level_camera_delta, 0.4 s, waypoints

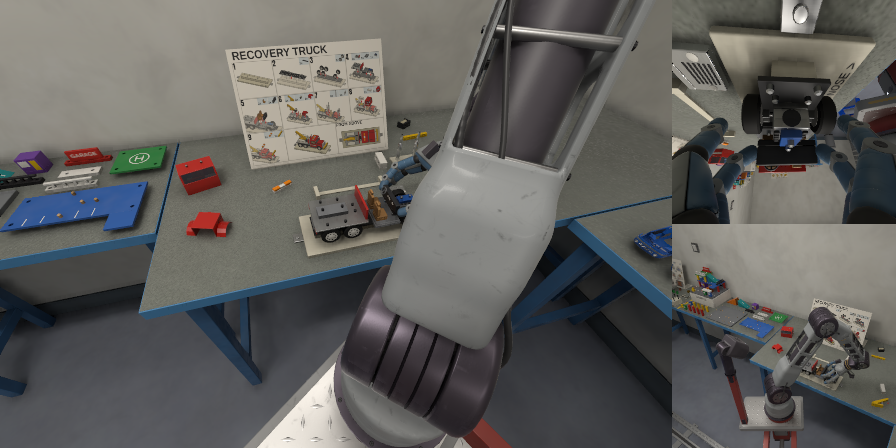R 137 409 454, -67 71 -24, 34 0 -94, 122, tips 18 -71 147, 18 68 147, -18 45 147, -18 -39 147. Base. Camera 1271, 0 73 68, 100 0 0

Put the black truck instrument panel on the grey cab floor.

R500511500500500499499t500500500i500500500m500493500r500508499 B500500500
